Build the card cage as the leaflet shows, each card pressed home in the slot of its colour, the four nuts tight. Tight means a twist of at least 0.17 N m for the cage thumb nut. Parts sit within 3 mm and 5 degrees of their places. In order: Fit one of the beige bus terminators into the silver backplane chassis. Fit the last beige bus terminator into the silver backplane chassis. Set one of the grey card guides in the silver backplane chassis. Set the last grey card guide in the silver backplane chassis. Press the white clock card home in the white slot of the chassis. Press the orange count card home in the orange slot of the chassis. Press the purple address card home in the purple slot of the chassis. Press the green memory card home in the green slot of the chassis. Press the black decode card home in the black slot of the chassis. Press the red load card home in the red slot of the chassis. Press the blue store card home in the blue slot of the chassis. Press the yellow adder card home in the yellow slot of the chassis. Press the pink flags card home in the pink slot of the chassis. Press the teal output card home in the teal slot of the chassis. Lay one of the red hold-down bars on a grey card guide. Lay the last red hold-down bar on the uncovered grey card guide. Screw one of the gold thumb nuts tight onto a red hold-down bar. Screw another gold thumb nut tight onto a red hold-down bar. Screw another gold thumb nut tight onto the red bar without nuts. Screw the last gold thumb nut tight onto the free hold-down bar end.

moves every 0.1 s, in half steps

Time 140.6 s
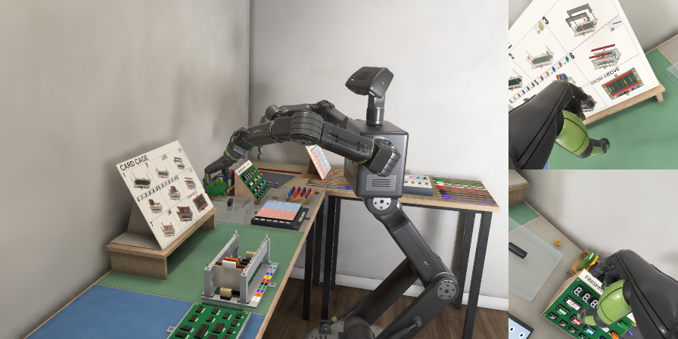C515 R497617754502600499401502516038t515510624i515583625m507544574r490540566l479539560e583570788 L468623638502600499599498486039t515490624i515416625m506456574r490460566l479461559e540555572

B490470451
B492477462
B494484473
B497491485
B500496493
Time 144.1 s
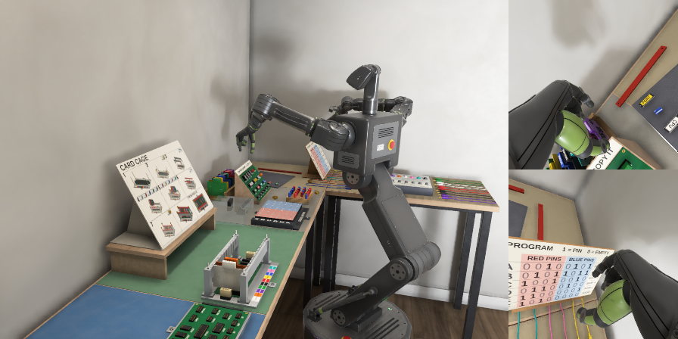C515 R605617881501600498440502580038t515510624i515583625m507544574r490540566l479539560e695570845 L484626809501600500583499445039t515490624i515416625m506456574r490460566l479461559e509557721

L404520453501452502500
L422544462501460502500
L444568470501472502500
L466570482500482500500e489552510
L478554489500488500500e490550507
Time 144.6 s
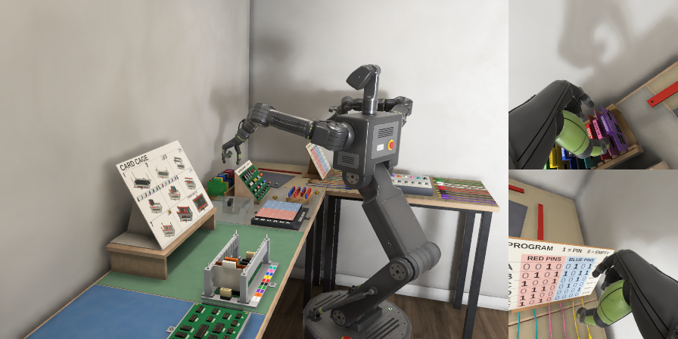C515 R605617881501600498440502580038t515510624i515583625m507544574r490540566l479539560e695570845 L468641802501600500596499471039t515490624i515416625m506456574r490460566l479461559e507567721

L489528492e495530503
L498506496
hold
hold
hold
hold
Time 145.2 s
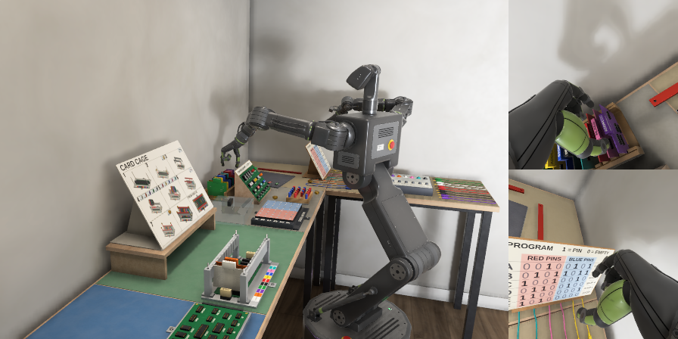C515 R605617881501600498440502580038t515510624i515583625m507544574r490540566l479539560e695570845 L467643801500600500596500472039t515490624i515416625m506456574r490460566l479461559e506570722

hold
R501498497
L502498499
hold
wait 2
L501512497t500496500i500505500
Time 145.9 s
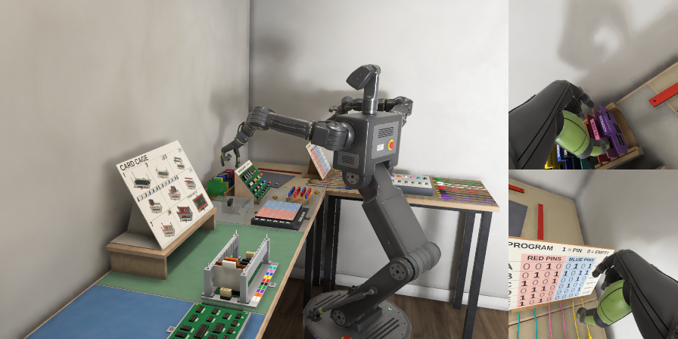C515 R605617881501600498440502580038t515510624i515583625m507544574r490540566l479539560e695570845 L467643802500600500596500472039t515490624i515416625m506456574r490460566l479461559e506570722

L501524497
L501530497t500496500i500505500
L498530496t500496500i500505500
L498518496i500505500
L501506497t500496500i500505500
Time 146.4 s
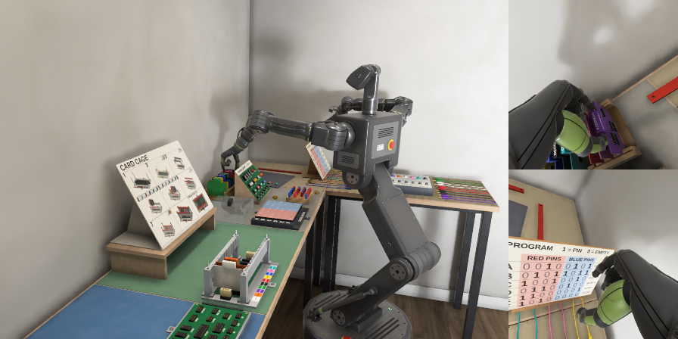C515 R605617881501600498440502580038t515510624i515583625m507544574r490540566l479539560e695570845 L467650801500600500596500472029t515484624i515424625m506456574r490460566l479461559e506574723

Lt500496500i500506500
Lt500496500i500505500
Lt500496500i500506500
Lt500501500i500501500
Lt501486498i502514497m500500499r500500499l500500499
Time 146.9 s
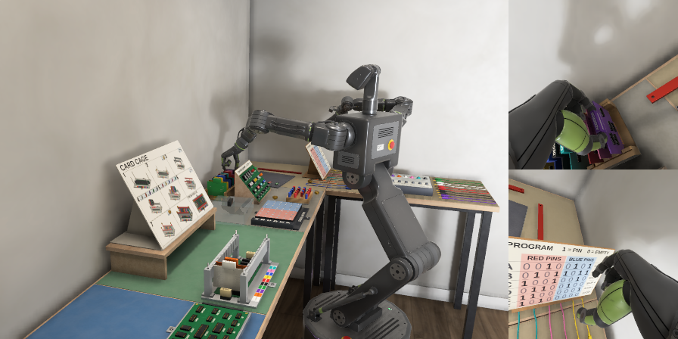C515 R605617881501600498440502580038t515510624i515583625m507544574r490540566l479539560e695570845 L467650802500600500596500472024t515482625i515429626m506456574r490460566l479461559e506574723

Lt502472492i504527490m500500497r500500497l500500497
Lt504462486i506536484
Lm500500497r500500497
Lt504462486i506536485m500500497r500500497l501499498
Lm500500497l501499498
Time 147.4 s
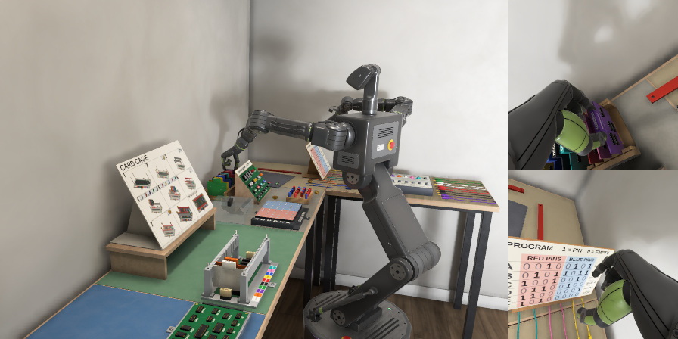C515 R605617881501600498440502580038t515510624i515583625m507544574r490540566l479539560e695570845 L467650802500600500596500472020t515479624i515431625m506456569r490460562l479460556e506574723

L501492497m500500497r500500497l501499498
L501464497m500500497r500499497l500500498
L501428497
L503400494500502500500m500500497r500499497l500500498e505450484
L506386490500504500500e508442480
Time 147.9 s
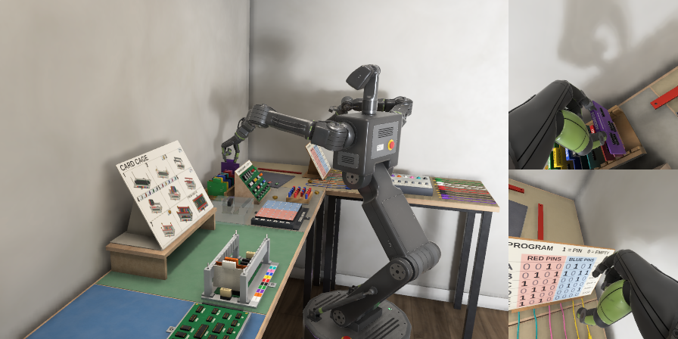C515 R605617881501600498440502580038t515510624i515583625m507544574r490540566l479539560e695570845 L467637801500600500596500471020t515479624i516430625m506456565r490459558l479460553e506568720

L509378486500506500500
L513382477500510500500m500499498r500499499l500499499
L525398458500522500500
L539418437500536500500e499470406
L551444415498548501500r499499499e498486384
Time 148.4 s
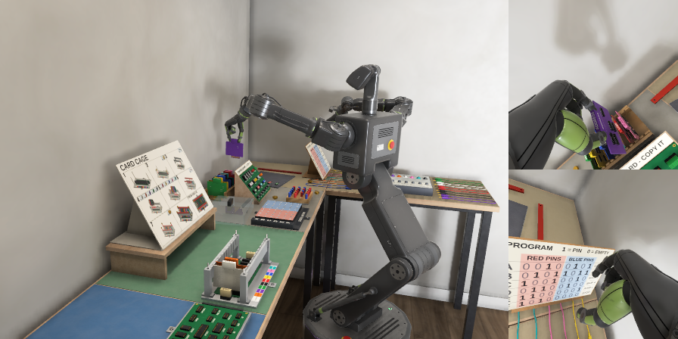C515 R605617881501600498440502580038t515510624i515583625m507544574r490540566l479539560e695570845 L474607791499600500587501451021t515479624i516430625m506455563r490458556l478459551e507556704

L558464407498552501500e501508376
L551478420499546498500e505520396
L539486440499536498500
L522494468499520498500
hold
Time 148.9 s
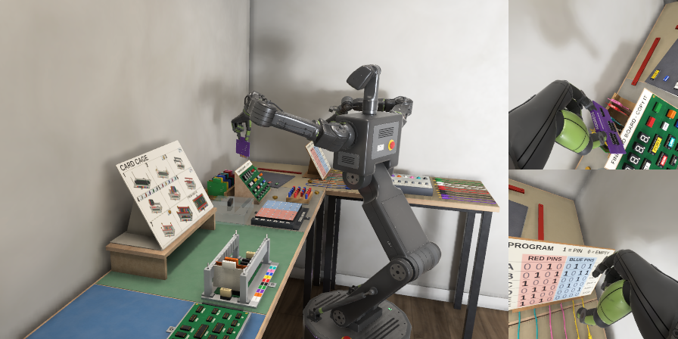C515 R605617880501600499440502580038t515510624i515583625m507544574r490540566l479539560e695570845 L484602775499600500568501426021t515479624i516430625m506455563r489457556l478459551e508559680

hold
L502498499
B500501501
B498505509
B494514523
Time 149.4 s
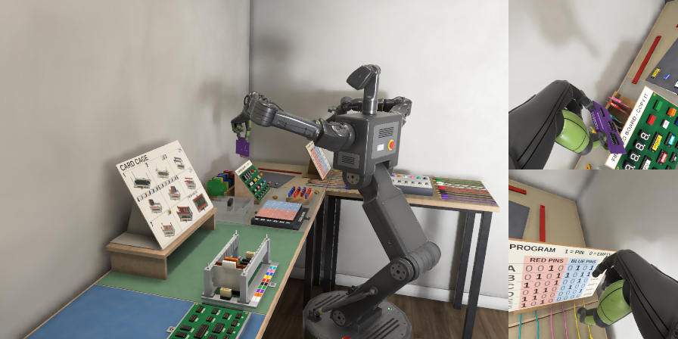C515 R602618880501600498439502579038t515510624i515583625m507544574r490540566l479539560e693570845 L484602772500600499569500428021t515479624i516430625m506455563r489457556l478459551e508559678

B490524540
B487533553
B485539563
B483542567
B483541567
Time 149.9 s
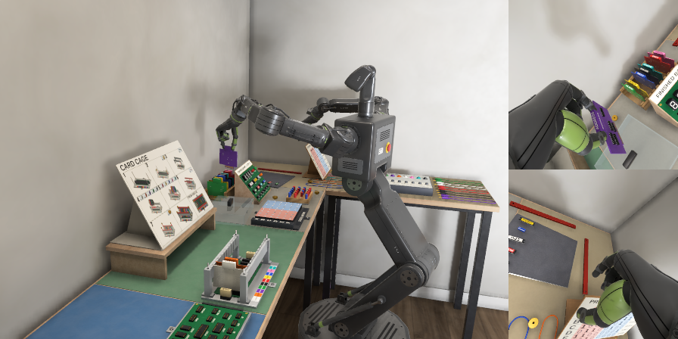C515 R562617849502600499423502564038t515510624i515583625m507544574r490540566l479539560e662569838 L470603718500600500583500445021t515479624i516430625m506455563r489457556l478459551e514559636

B484537563
B487532554
B490525541
B494515526
B497506512
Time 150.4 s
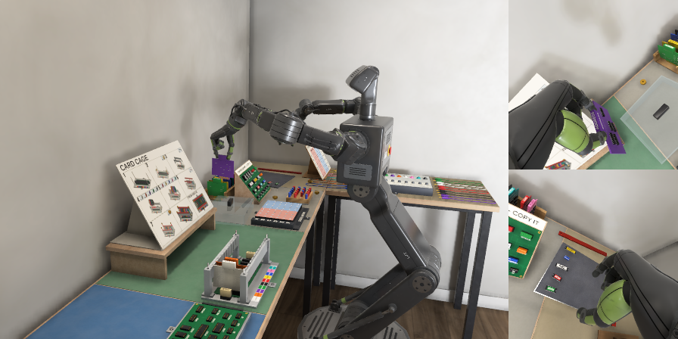C515 R538617823502600500414502551038t515510624i515583625m507544574r490540566l479539560e635570827 L468603679500600500591500459021t515479624i516430625m506455563r489457556l478459551e527559602

B500507511
B501516523
B502527541
B501536555
B500543563
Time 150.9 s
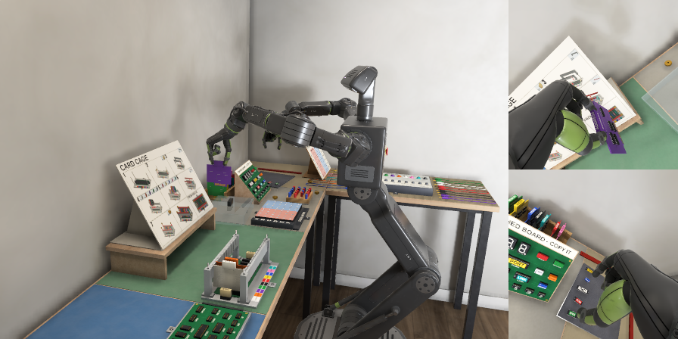C515 R516617801502600499408502538038t515510624i515583625m507544574r490540566l479539560e615569818 L466603648500600500596500472021t515479624i516430625m506455563r489457556l478459551e534560582

B500545567
B501544566
B500541562
B500534552
B500525540
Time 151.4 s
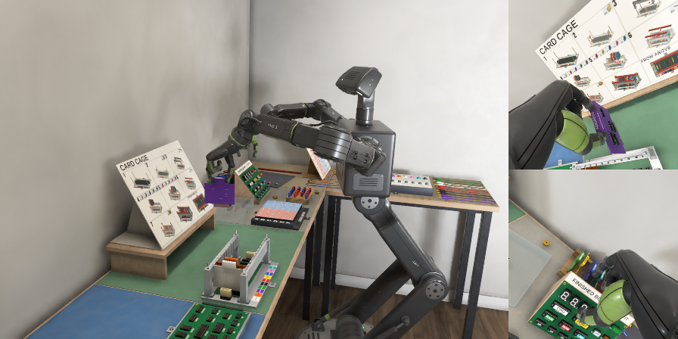C515 R488617754502600500401502516038t515510624i515583625m507544574r490540566l479539560e579570793 L474603594500600500600500494021t515479624i516430625m506455563r489457556l478459551e555559544

B501515524
hold
hold
hold
hold
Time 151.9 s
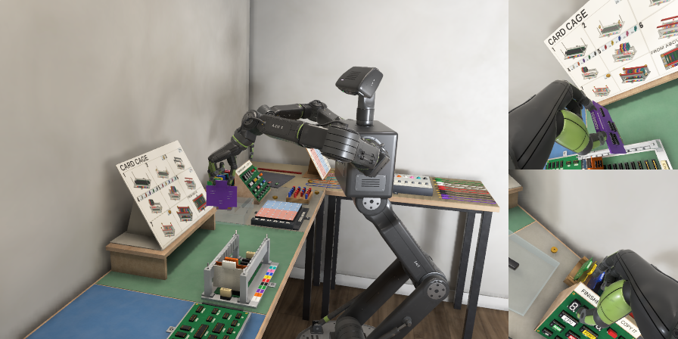C515 R485618750502600499401502514038t515510624i515583625m507544574r490540566l479539560e573570788 L475602590500600499600500496021t515479624i516430625m506455563r489457556l478459551e559559539

hold
hold
hold
hold
hold
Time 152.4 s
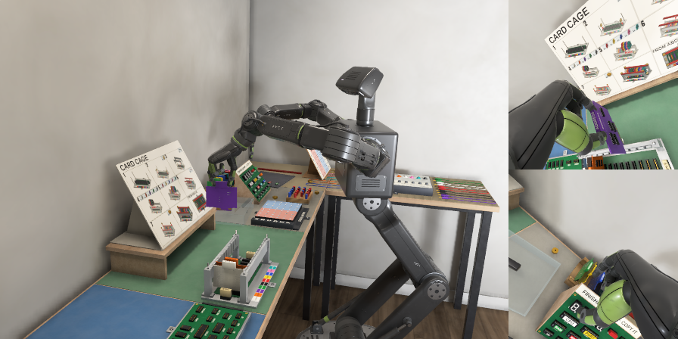C515 R485617749502600500401502514038t515510624i515583625m507544574r490540566l479539560e573570788 L475603589500600500600500497021t515479624i516430625m506455563r489457556l478459551e560559539

R474514511500504500500
R442530519501508502500
R417544527501510502500
R406552531501512502500
R409566529499512503500
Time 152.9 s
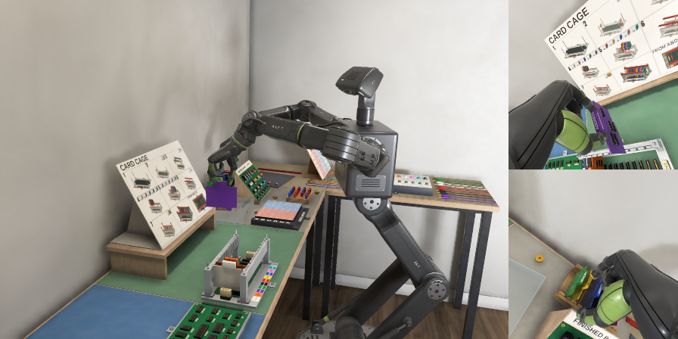C515 R465628755501600500402501522038t515510624i515583625m507544574r490540566l479539560e561569782 L475603589500600500600500497021t515479624i516430625m506455563r489457556l478459551e559559539

R423574526499512503500e433518462
R443568520501510502500e443516464
R460552514502506504500 Lt505463486
R481528507
R496508502
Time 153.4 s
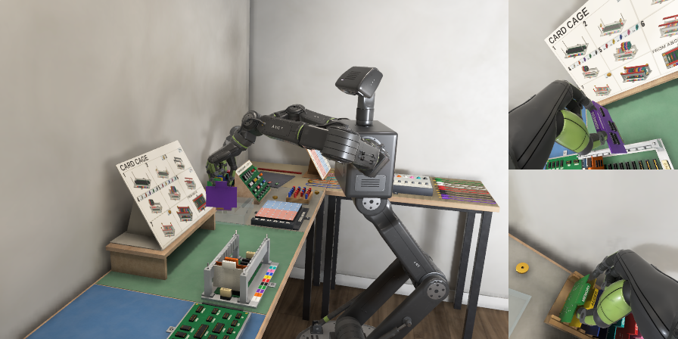C515 R453642759500600500404500528038t515510624i515583625m507544574r490540566l479539560e548573775 L475603589500600500600500497021t516478624i516430625m506455563r489457556l478459551e560559539

hold
R502496499
R502498499t500505500i500495500
R502508499
R503518501i500495500
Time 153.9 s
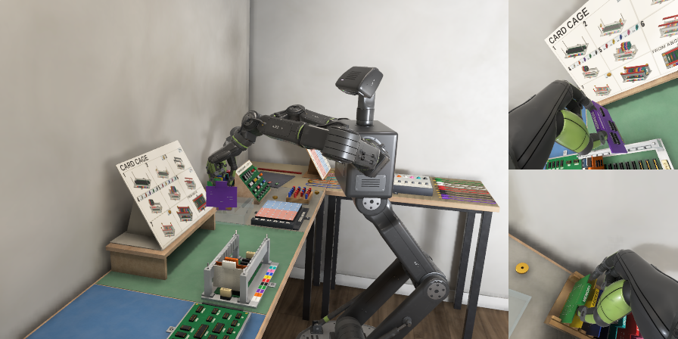C515 R453643759500600500404500528032t515514624i515579625m507544574r490540566l479539560e548574775 L475603589500600500600500497021t517478624i516430625m506455563r489457556l478459551e560559539

R501524502t500504500i500495500
R503524501i500495500
R502514499t500503500i500495500
R502504499t500504500i500495500
Rt500504500i500495500
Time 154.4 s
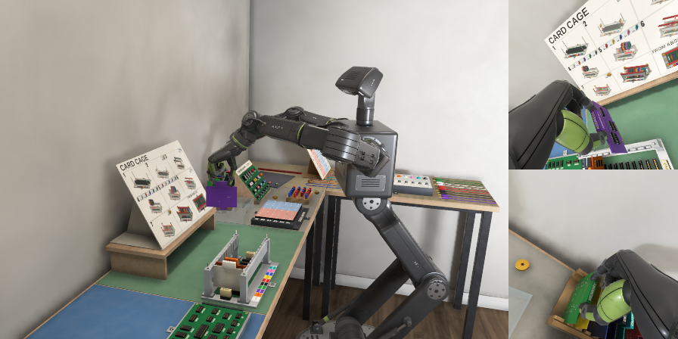C515 R453648759500600500404500528025t515518624i515572625m507544574r490540566l479539560e547576774 L475603589500600500600500497021t517478624i516430625m506455563r489457556l478459551e560559539

Rt500504500i500495500
Rt500505499i501494499
Rt501520496i502481495m500500498r500500498l500500498
Rt503533489i505469488m500500497r500500497
Rt504537487i506465485m500500497l501500497
Rt504538486i505464484m500500497r500500497
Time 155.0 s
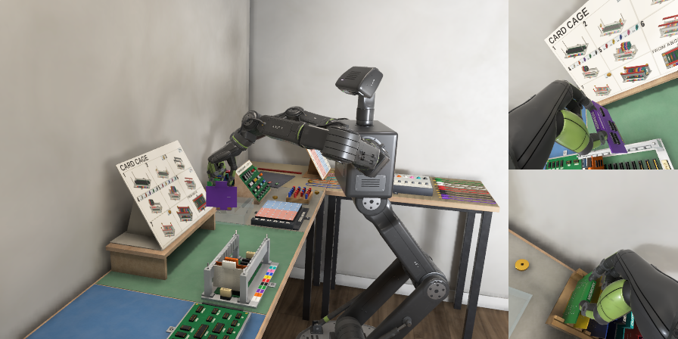C515 R453648760500600500404500528020t517521624i518570625m507544571r490540564l479539557e547576774 L475603589500600500600500497021t517478624i516430625m506455563r489457556l478459551e560559539

R502496499498500501500t502537487m500500497r500500497l501501497
Rm500500497r500500497
Rt504537486m500500497r500500497l500500498
Rm500500497r500500497l500500498
hold
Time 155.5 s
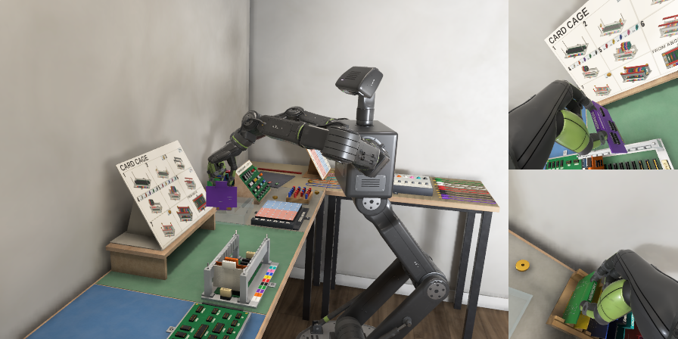C515 R453648759500600499404500528020t515521624i515570625m507544566r491540559l479540553e547576774 L475603589500600500600500497021t517478624i516430625m506455563r489457556l478459551e560559539

R503498501m500500497r500501498l500501498
Lt502463486
R503498501
Rm500501498r499501499l500501499
hold
hold
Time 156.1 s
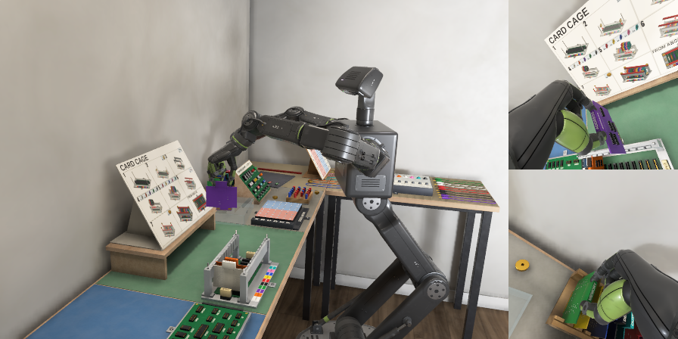C515 R453648760500600499404500528021t515521624i515570625m507545563r490541557l479541552e547576774 L475603589500600500600500497021t515478624i516430625m506455563r489457556l478459551e560559539

R503466501r500501499 L506508486500502500500
R502432499 L512518471500506500500
R503406492 L519528459500508500500
R504402478502502499500 L523534448500508500500
R507432440r500501499 L523540443500510500500
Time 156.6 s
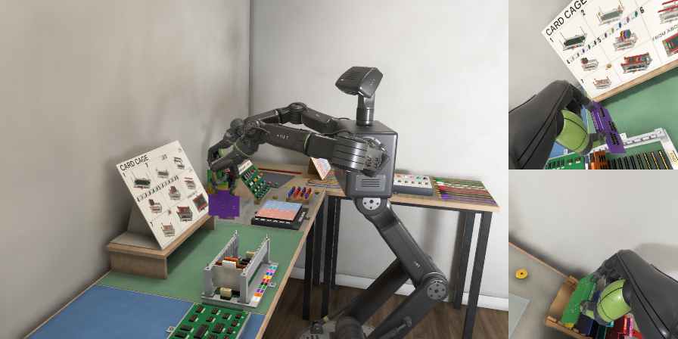C515 R453631758500600500404500529021t516522624i514570625m507545562r490542557l478541551e549570775 L478608581500600500600500491021t515478624i516430625m506455563r489457556l478459551e566565534

R510472402500504500500e474472471 L522540442500510500500
R510496389e465476462 L522542442500510500500
R511500386500504500500 L522542442500510500500
R514502387500504500500 L524540442500510500500
R513500390499504498500 L525538444500510500500
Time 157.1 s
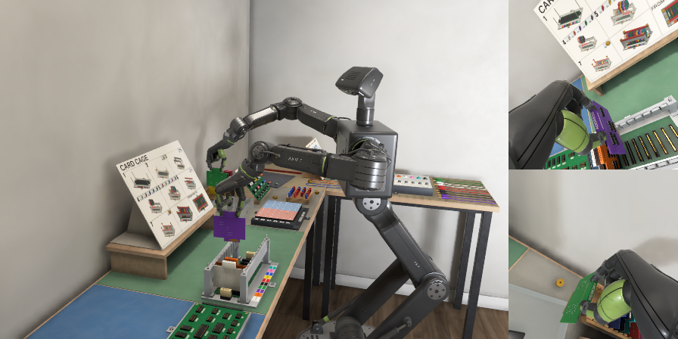C515 R456628729499600500405500532021t516522624i514570625m507545562r490543556l478541551e541564765 L484620564500600500598500482021t515478624i516430625m506455563r489457556l478459551e577575528

R511500391499504498500 L521534449500510500500
R511500395500504500500 L519532454500510500500
R510500414e466488443 L515524463500508500500
R509498439500502500500 L512516476
R505498470 L506506490
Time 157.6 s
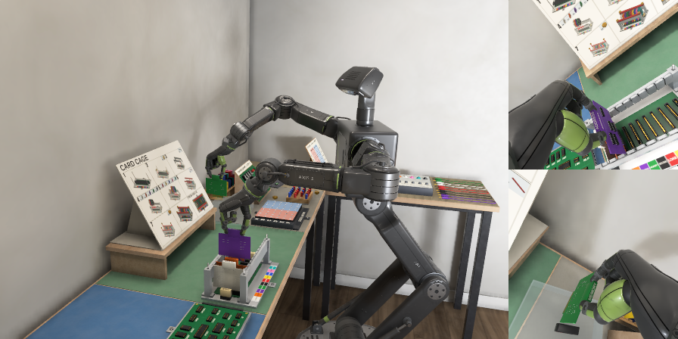C515 R458628703500600500406500535021t516522624i514570625m507545562r490543556l478541551e531561751 L488629553500600501597500474021t515478624i516430625m506455563r489457556l478459551e585581526

L504500500
R502498504 L503496505498502501500
R502498504498500501500t502537486 L502496504t505463486
L503498501500500500500
L503498501
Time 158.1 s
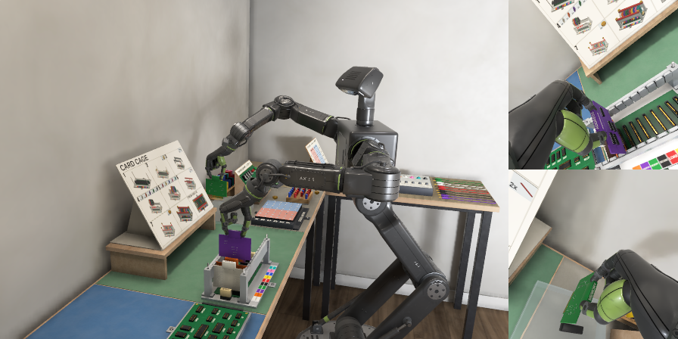C515 R458628702500600500406500535021t515522624i514570625m507545562r490543556l478541551e531561750 L488629552500600500596500474021t516478624i516430625m506455563r489457556l478459551e585581526

hold
L502496504
L503496505
hold
hold
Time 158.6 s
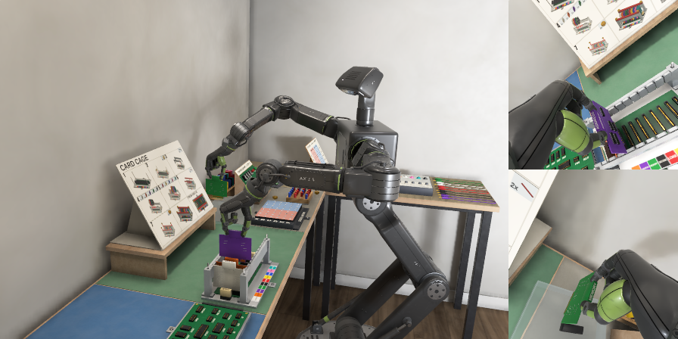C515 R458628702500600500406500535021t514522624i514570625m507545562r490543556l478541551e531561750 L488629553500600500596500474021t516478624i516430625m506455563r489457556l478459551e585581526

hold
L500498500
L498500496500502500500
L499506498
L501512502
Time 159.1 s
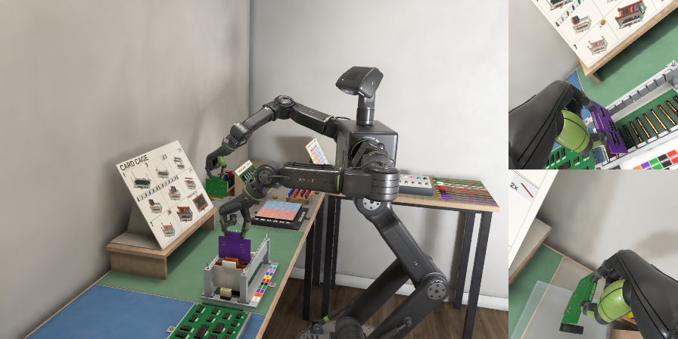C515 R458628702500600500406500535021t514522624i514570625m507545562r490543556l478541551e531561750 L488631552500600500596500473021t516478624i516430625m506455563r489457556l478459551e584581526

L504514503
L504514503
L503510501
hold
hold
hold
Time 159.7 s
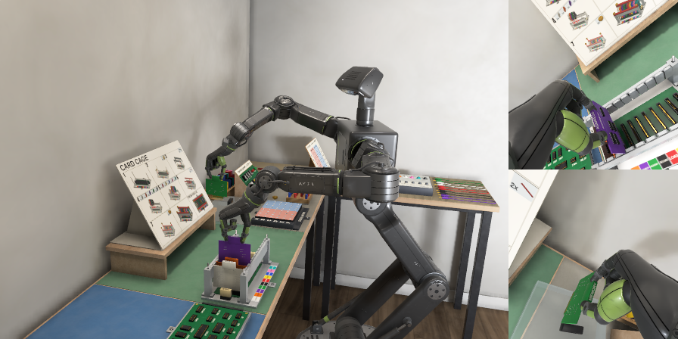C515 R458628702500600500406500535021t514522624i514570625m507545562r490543556l478541551e531561750 L488634552500600500596500473021t516478624i516430625m506455563r489457556l478459551e584581526

L503520501
L503544501
L502556499
L501554502
L501542502
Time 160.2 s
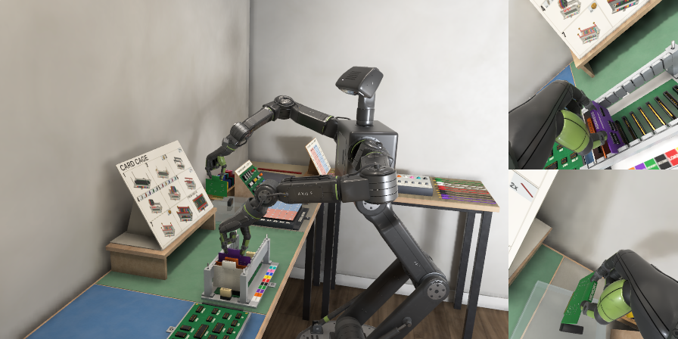C515 R458628702500600500406500535021t514522624i514570625m507545562r490543556l478541551e531561750 L488645552500600500596500473021t516478624i516430625m506455563r489457556l478459551e583582526

L504528503
L504520503
L505518502499500498500
L504520500
hold
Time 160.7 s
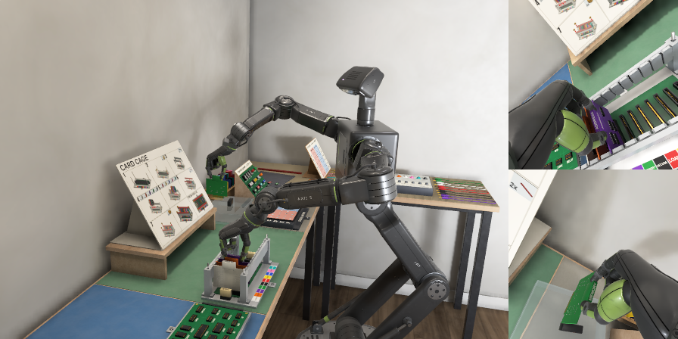C515 R458628702500600499406500535021t514522624i514570625m507545562r490543556l478541551e531561750 L488649552499600500596501473021t516478624i515430625m506455563r489457556l478459551e582583526

Lt503463486i506537484
hold
R504498498 L505516502t502471491i504529490
R515492490500502500500 L504506500t501490498i502510498
R529486483500506500500 L504494500t501501500i501499500
R544482473500508500500 L504492500t501503500i501497500
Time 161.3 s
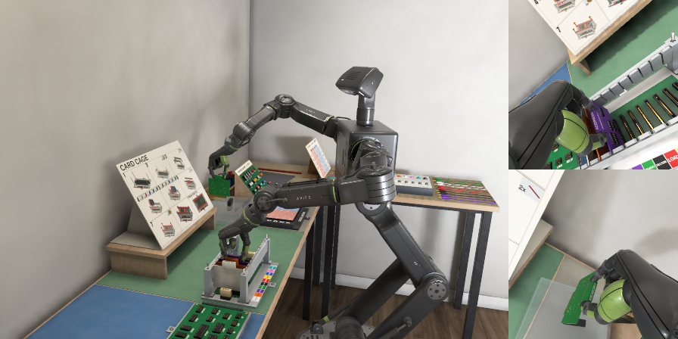C515 R461627700500600499407500537021t514522624i514570625m507545562r490543556l478541551e531560750 L488649552501600500596499473023t515480624i515429625m506455563r489457556l478459551e582583526

R558480468500508500500 L505488502t501505500i501495500
R566476466500510500500 L506462503t500512500i500486500m500501505r500500503l500501502
R566476466500510500500 L506440511t500510500m500501506r500501504l501502505
R559478467500510500500 L509436538500496500500t499506500i499493500m500499507r500502507l500501504
R552482471501508497500 L515448564500492500500m500500506r500501504
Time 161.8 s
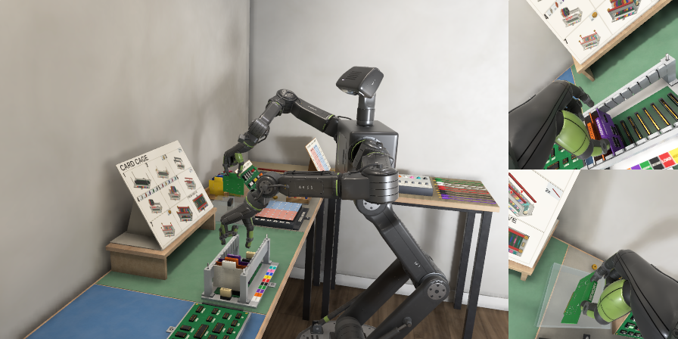C515 R479621689499600500411500546021t514522624i514570625m507545562r490543556l478541551e532554747 L489637557500600500597500475041t515491624i515416625m506456569r490459561l478460555e584582526

R542484476501506497500 L516466570t500499500i500501500m500500505r500499503l500500502
R531488482500504500500t505537486 L514482558500496500500t500499500m500501504r500500502
R518492491e501488488 L508490534500496500500
R506496499 Lr500500502l501500502
Lr500500502
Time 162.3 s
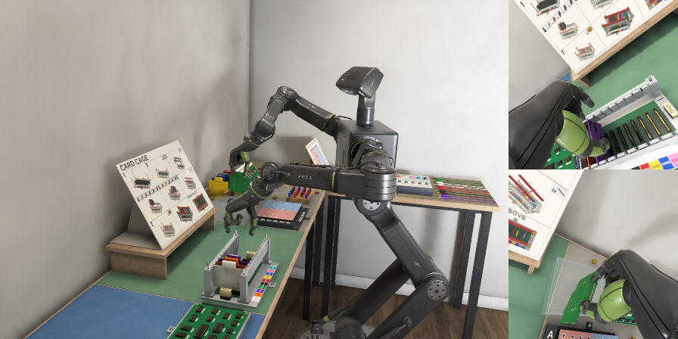C515 R484619685499600500412500548021t515522624i514570625m507545562r490543556l478541551e532551743 L492634567500600500598500478039t515490624i515416625m506457574r490459564l478460558e583581526

hold
Lr500501501l500500501
Ll500501501
hold
R502498504
R502498504500502500500
hold
R503498501500500500500
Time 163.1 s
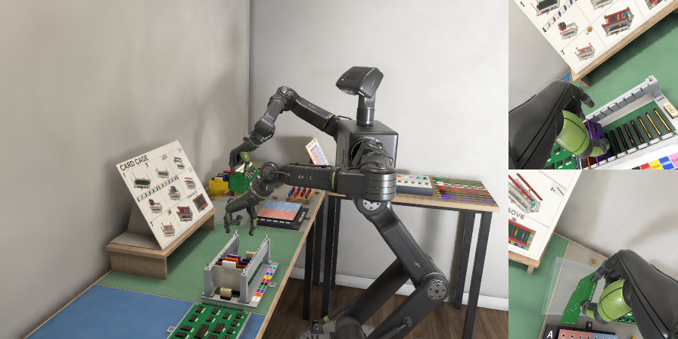C515 R484620686500600500413500549021t515522624i514570625m507545562r490543556l478541551e532551743 L491634567500600500598500478039t515490624i515416625m506457574r490460566l478461560e583581526

hold
B500499497
B500494490
B499488478
L502496508 B499482466
B499476455
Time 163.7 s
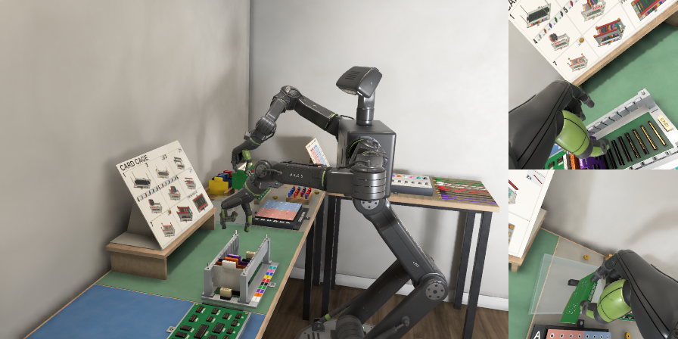C515 R486620697500600500416500554021t516522624i514570625m507545562r490543556l478541551e538551753 L486634578500600501596500472039t515490624i515416625m506457574r490460566l478461560e575581532

Rt503537486 B498471446
B497467439
B497464433
B497461427
B496459424
